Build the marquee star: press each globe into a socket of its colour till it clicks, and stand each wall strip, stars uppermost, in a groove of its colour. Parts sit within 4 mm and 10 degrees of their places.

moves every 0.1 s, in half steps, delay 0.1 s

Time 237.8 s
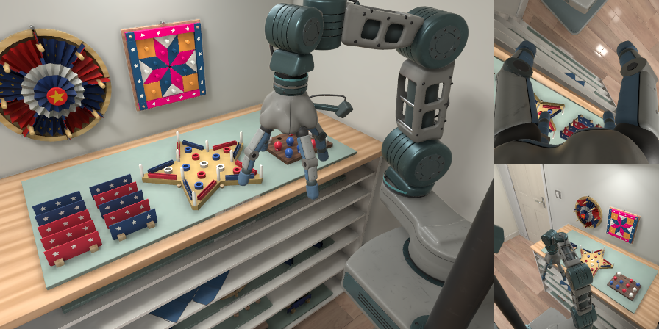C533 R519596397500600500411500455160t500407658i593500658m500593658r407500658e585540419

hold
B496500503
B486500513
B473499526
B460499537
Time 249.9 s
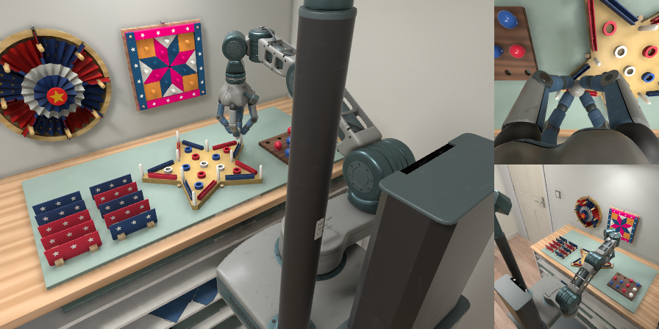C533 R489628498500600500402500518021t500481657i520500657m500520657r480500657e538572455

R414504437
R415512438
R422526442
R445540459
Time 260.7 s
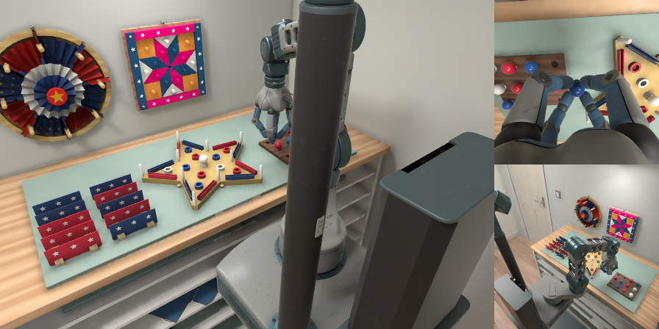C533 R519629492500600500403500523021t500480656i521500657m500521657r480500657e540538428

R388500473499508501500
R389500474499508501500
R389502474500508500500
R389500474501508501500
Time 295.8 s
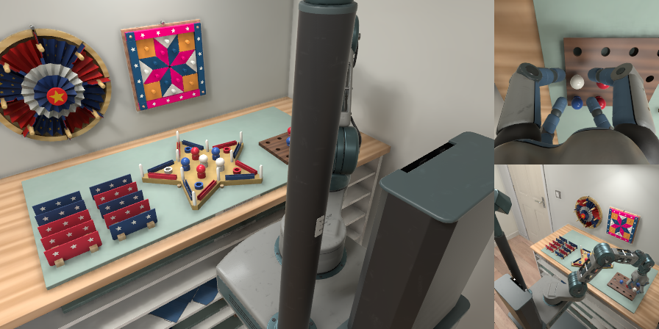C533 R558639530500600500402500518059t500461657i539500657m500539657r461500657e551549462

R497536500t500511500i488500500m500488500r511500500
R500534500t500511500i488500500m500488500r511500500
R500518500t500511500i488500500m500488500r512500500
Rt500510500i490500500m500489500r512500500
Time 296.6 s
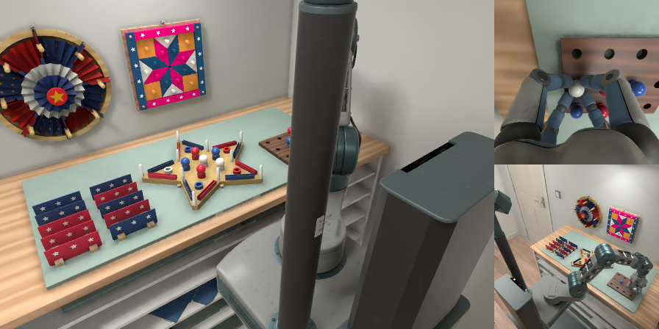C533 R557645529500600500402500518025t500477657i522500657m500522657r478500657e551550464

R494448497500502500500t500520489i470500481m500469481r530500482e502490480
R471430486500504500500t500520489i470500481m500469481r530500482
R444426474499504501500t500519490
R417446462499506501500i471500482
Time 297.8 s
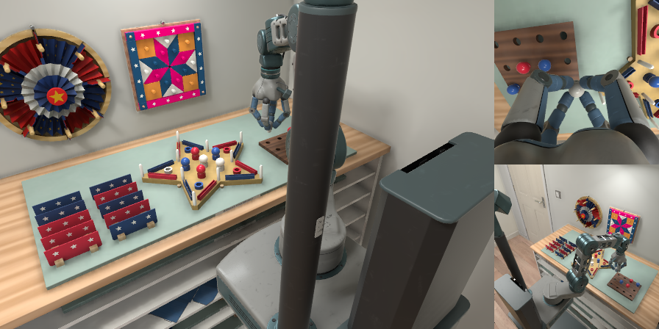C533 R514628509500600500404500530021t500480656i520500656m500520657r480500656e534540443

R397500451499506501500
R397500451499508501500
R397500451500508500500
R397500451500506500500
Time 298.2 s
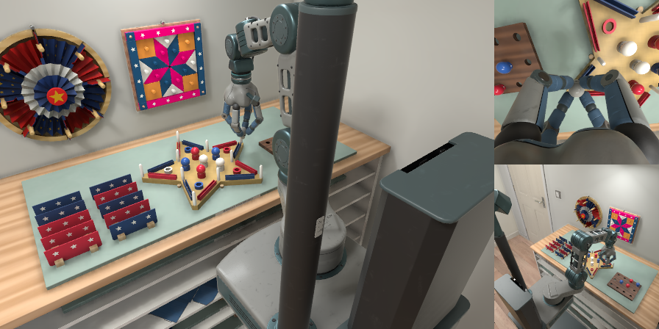C533 R495628499500600500406500534021t500480656i520500656m500520657r480500656e525539438

R396500450499506501500
R397498451499508501500
R397500451500508500500
R397500451500508500500
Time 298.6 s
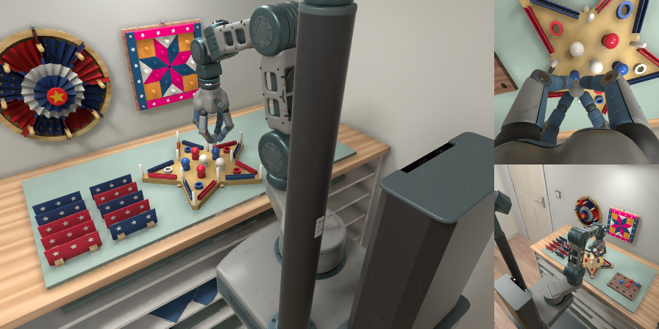C533 R470628487500600500408500540021t500480656i520500656m500520657r480500656e515539436

R397502451499506501500
R399510453499506501500
R406522454500506500500
R431540467501506501500
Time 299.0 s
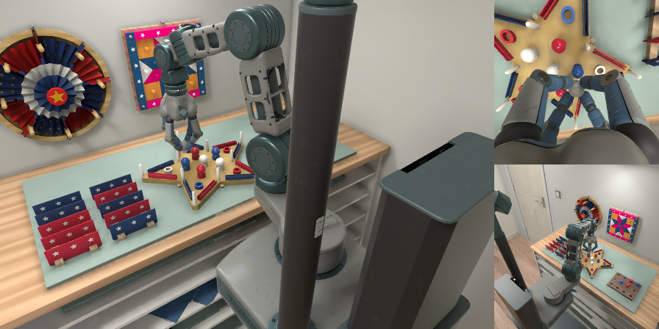C533 R448629477500600500411501545021t500480656i520500656m500520657r480500656e502540435

R461550482
R487534493499502501500
R497512497
hold
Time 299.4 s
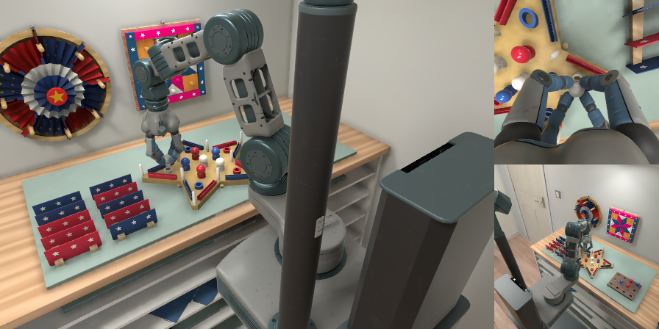C533 R438637472501600500412500547021t500480656i520500656m500520657r480500656e493542436

hold
hold
hold
R499512501
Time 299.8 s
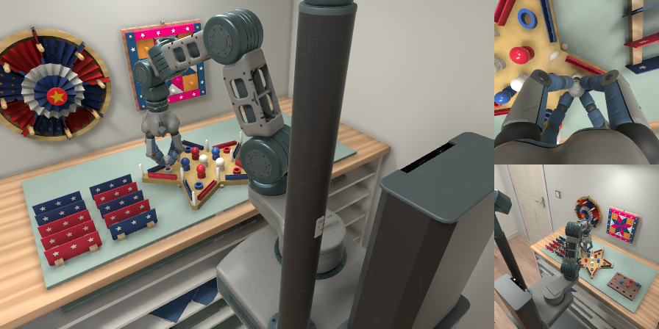C533 R438637472500600500412500548021t500480656i520500656m500520657r480500656e493542436

R499526501
R499532501
R500532500
R500530500
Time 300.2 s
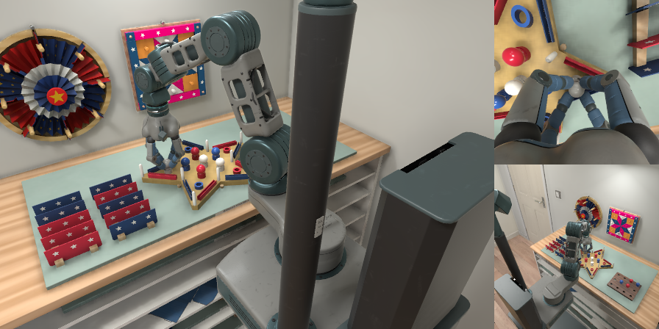C533 R438641472500600499412501548021t500480656i520500656m500520657r480500656e491543437

R500538500
R499538501
R500534503
R500518503
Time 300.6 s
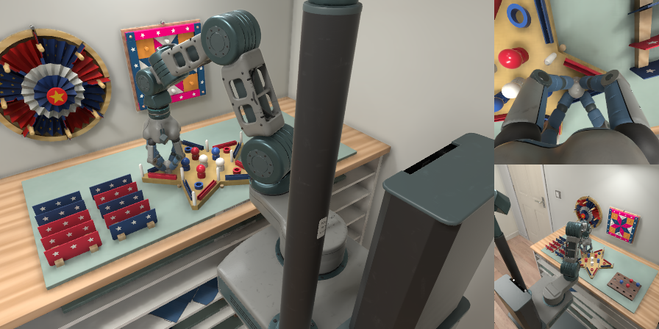C533 R438642472499600500412499548021t500480656i520500656m500520656r480500656e491543437

R499502501e507502504
R499498501
hold
hold
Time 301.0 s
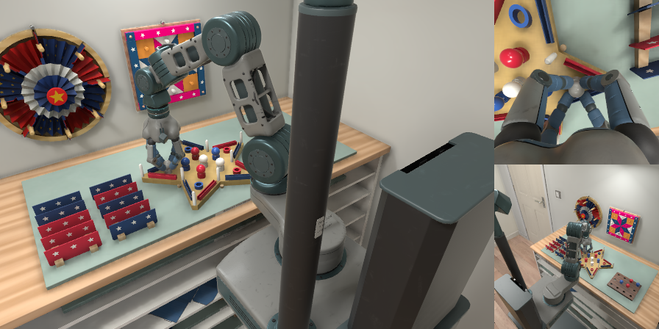C533 R438642472500600500412500548021t500480656i520500656m500520656r480500656e492544438

Rt500514493i477500488m500477487r523500488
Rt500505498i492500497m500492497r508500497
R499496501t500499500i501500500m500501500r499500500
R500486503t500497500i503500500m500503500r497500500
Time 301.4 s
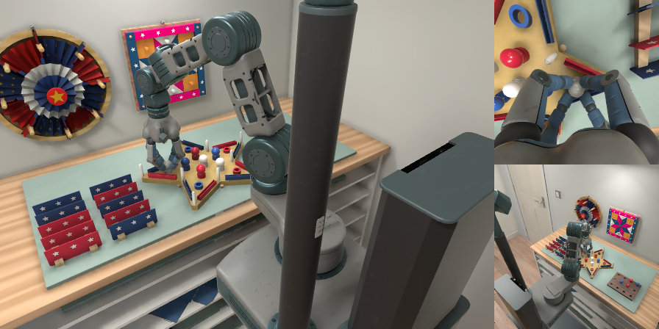C533 R438642472500600500412500548023t500479656i521500657m500521657r479500657e492544438

R510462507t500495499i505500499m500505499r495500499
R527440512501498501500t500483500i517500500m500518500r483500500
R561450526500494500500t500485501m500516501r485500501
R591474538500490500500i512500501
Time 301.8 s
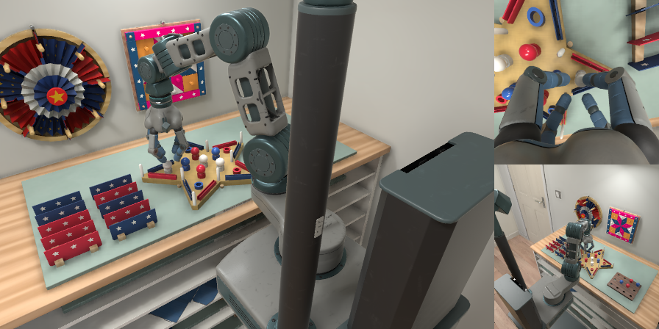C533 R442633474499600500411499546045t500467656i531500657m500531657r469500657e496542436

R606492546499490499500t500497501
R608498546499490499500r498500500
R607500544500492500500
R607500544501492499500
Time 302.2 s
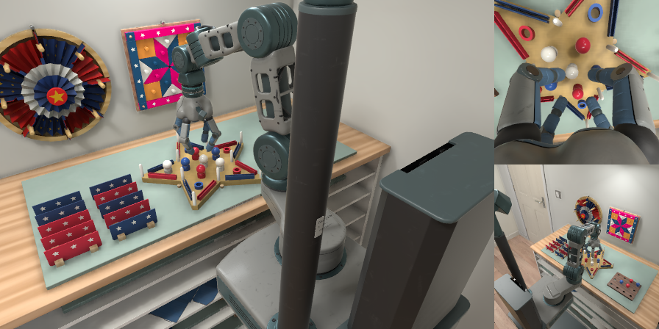C533 R464631483500600500408500540058t500461657i538500657m500538658r462500657e510540437

R608500546501490499500
R606500546499490499500
R607500547499490499500
R607500547501490499500
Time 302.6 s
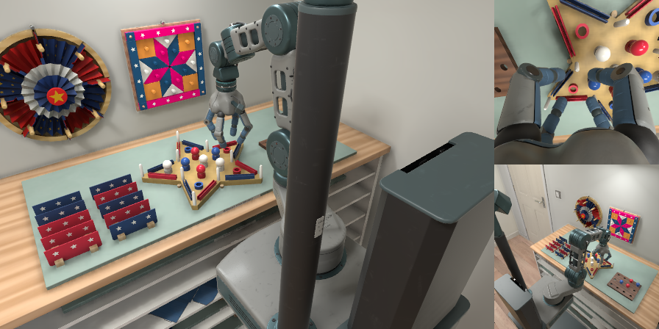C533 R484631492499600500406500534058t500461658i539500657m500538658r461500657e522539437

R606500546501492499500
R607500544500492500500
R608502546500490500500
R607502544501490499500
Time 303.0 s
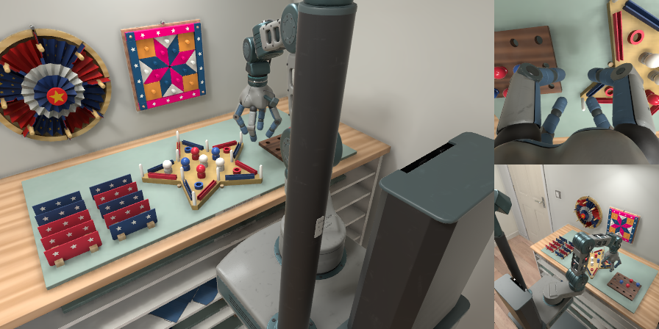C533 R507631502500600500404500528058t500461658i539500657m500538658r461500657e532539440

R606508546501492499500
R600518543500492500500
R578534534500492500500
R549542522501494499500
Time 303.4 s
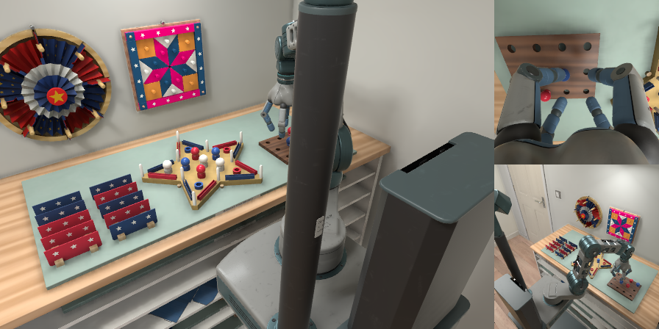C533 R532634513499600499402499520058t500461658i539500657m500538658r461500657e540541446

R521530509
hold
hold
hold
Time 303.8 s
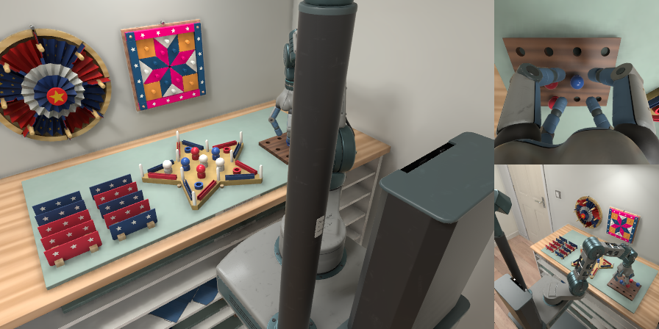C533 R536639515500600500402500518058t500461658i539500657m500538658r461500657e542542450

hold
hold
R499520501t500506500i494500500m500494500r505500500
R499536501t500512500i488500500m500488500r511500500
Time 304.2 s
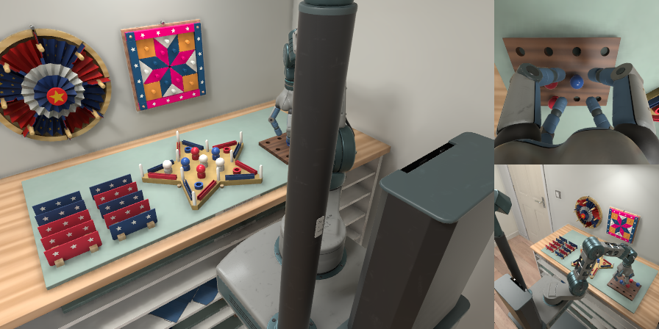C533 R536639514500600500402500518058t500461658i539500657m500538658r461500657e542542450

R500534500t500512500i488500500m500488500r511500500
R500518500t500512500i488500500m500487500r511500500
Rt500505500i490500500m500492500r511500500
Rt500505500i495500500m500494500r504500500
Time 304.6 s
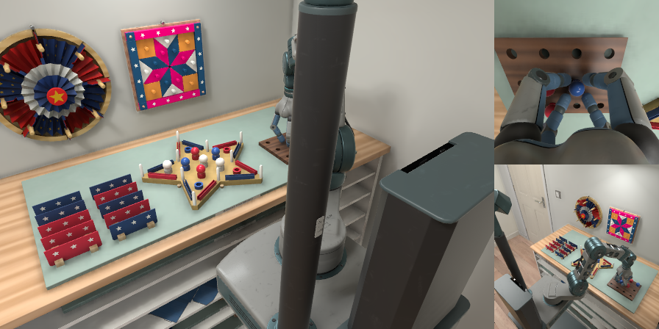C533 R536645515500600500402500518030t500476658i525500658m500525658r474500657e542543453

Rt500504500i495500500m500496500r505500500
R500492500t500504498i494500497m500493497r505500498
R499472499t500510494i483500491m500483491r516500492
R494448494t500517490i474500484m500473484r525500485
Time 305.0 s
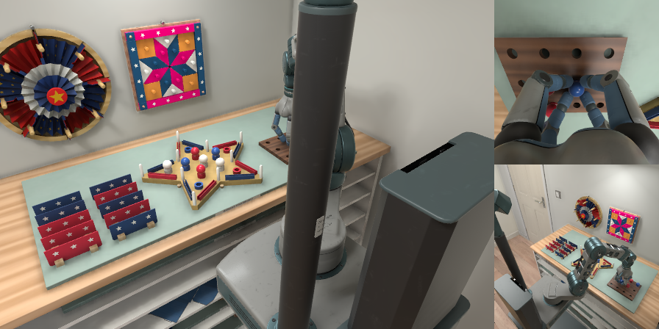C533 R536645515500600500402500518024t500478658i521500658m500522658r478500658e542543453

R476430479500506500500t500518490i472500483m500472482r527500483
R455426463500514500500t500518490i471500482m500471481r528500483
R434446445500518500500t500519490m500470481r529500483
R421472432497520500500e483486442
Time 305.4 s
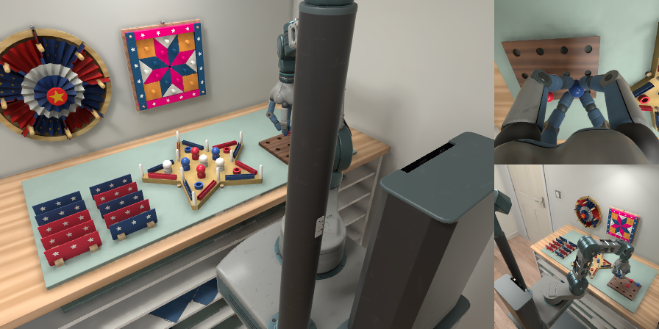C533 R529630509500600501403500525021t500480656i520500657m500520657r480500656e541540444

R414490425497520500500e483490448
R414498425499520501500r529500482e482494449
R412502424500520500500e481498454
R414502425497522500500
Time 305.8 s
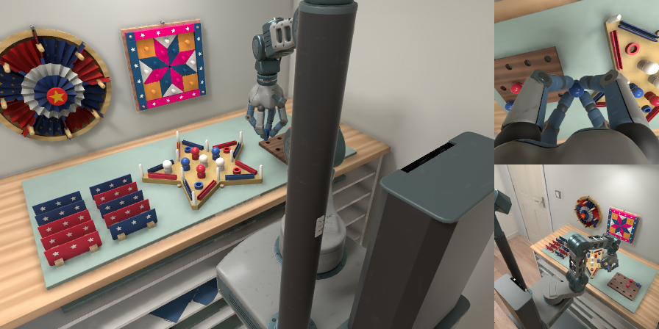C533 R514628495500600501407500537021t500480656i520500657m500520657r480500656e537538431

R414500425499522501500
R414500425499520501500
R414500425499520501500
R414500425497520500500
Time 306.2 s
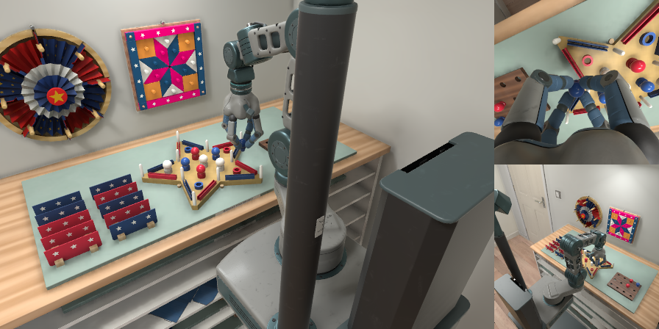C533 R495628479500600501414500551021t500480656i520500657m500520657r480500656e533538423

R415500427497520500500
R415502427500520500500
R415510427500520500500
R421522432499518501500
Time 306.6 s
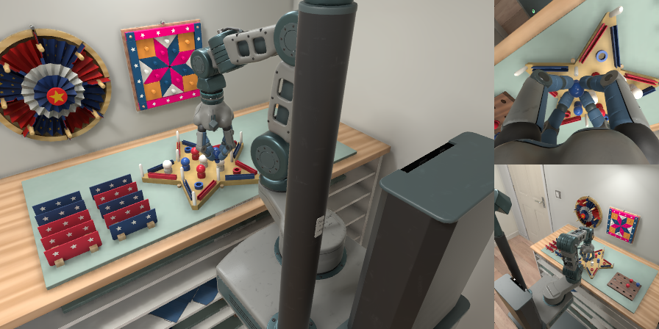C533 R477628464501600501423500563021t500480656i520500657m500520657r480500656e528538419

R444540452499516501500
R468550472499512501500
R488534489
R497512497
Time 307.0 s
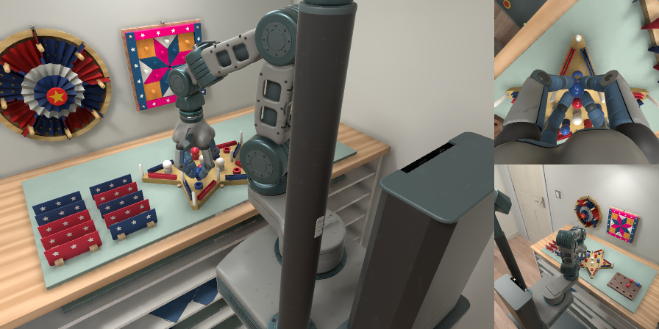C533 R464637452501600500431501572021t500480656i520500657m500520657r480500656e519538419

Rt500516492i473500484m500473484r526500485
Rt500512494i479500488m500478488r520500489
hold
R500506500
R499518501
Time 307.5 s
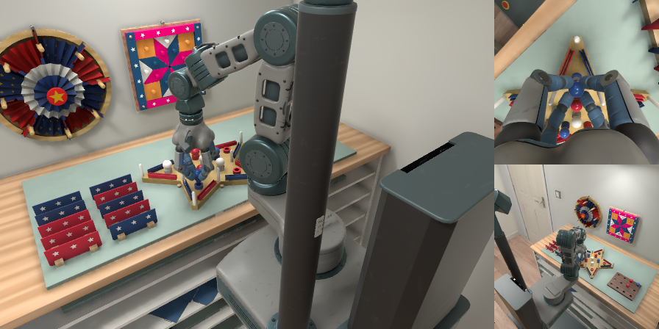C533 R464637452500600500431500572021t500480656i520500657m500520657r479500656e518538419

R499528501
R500532500
R500530500
R500532500t500514493i478500487m500477487r522500488
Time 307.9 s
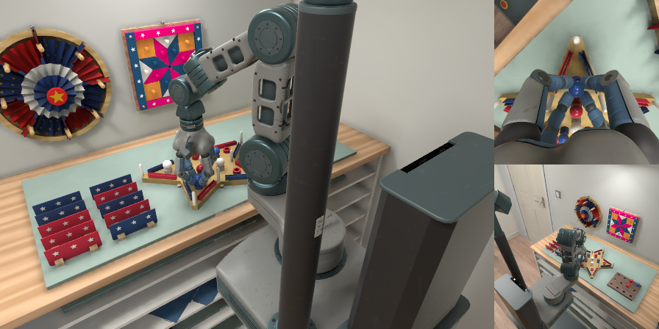C533 R464642452500600500431500572021t500480656i520500656m500520657r479500656e515538421

R501536501t500517492i475500485m500474485r525500486
Rt500518491i472500484m500472483r527500484
R500522503t500519490i471500483m500471482r529500483
R500504503
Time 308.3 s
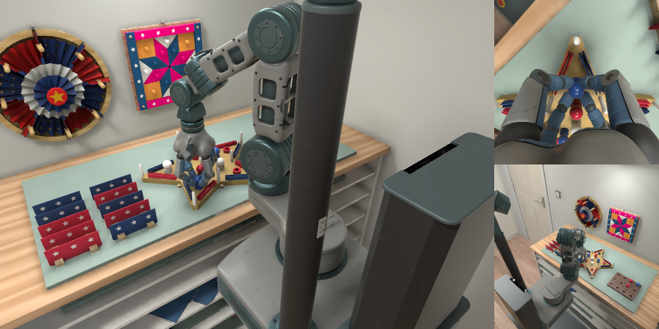C533 R464643452499600501431499572021t500480655i519500655m500519656r480500655e515537421

R501496501
R501496501
hold
hold
Rt500510495i484500492m500484492r515500492
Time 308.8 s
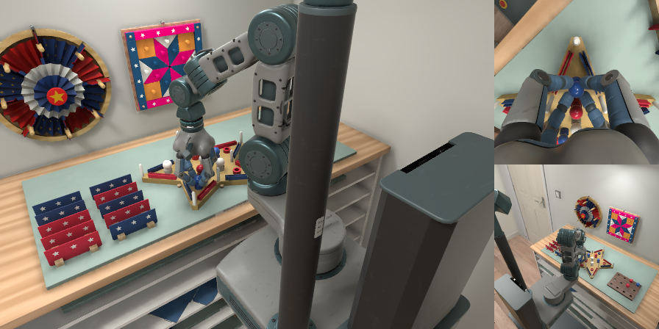C533 R464642452500600500431500572021t500480656i520500656m500519656r480500656e516538421

R499498501t500501500i500500499m500501500r500500499
R499492501t500498500i502500500m500502500r498500500
R500484503t500496500i504500500m500504500r496500500
R506462508t500489500i511500500m500512500r489500500
R519444518500496500500t500483501i517500501m500517501r484500501
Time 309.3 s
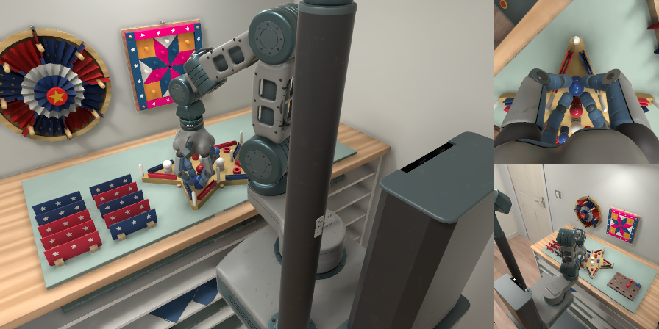C533 R464641452500600500431500572027t500476656i523500656m500522657r477500656e516538420

R543454542500490500500t500487501i514500501
R562474565500486500500
R574490579500486500500
R577496579500484500500
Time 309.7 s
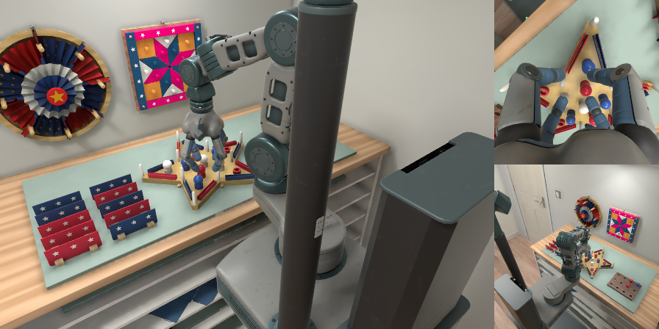C533 R470632459500600500428500569057t500462657i537500657m500537658r463500657e524538419

R578500578501484499500
R578502578501484499500
R577500579500484500500
R577500579500484500500
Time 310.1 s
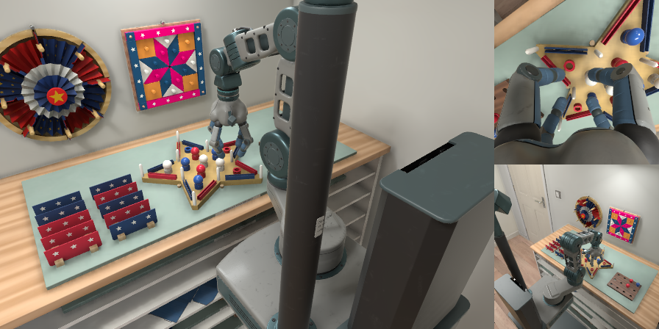C533 R488631478500600500419500559059t500461657i539500657m500539658r461500657e528538425

R577500579501484499500
R577500579501486499500
R577500579501486499500
R577500579501484499500
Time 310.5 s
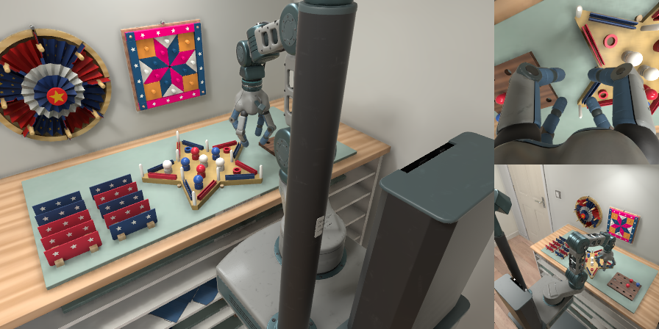C533 R505631495500600499413500549059t500461657i539500657m500539658r461500657e531538434

R577500579503484500500
R575500578503484500500
R577500579501484499500
R577500579501484499500
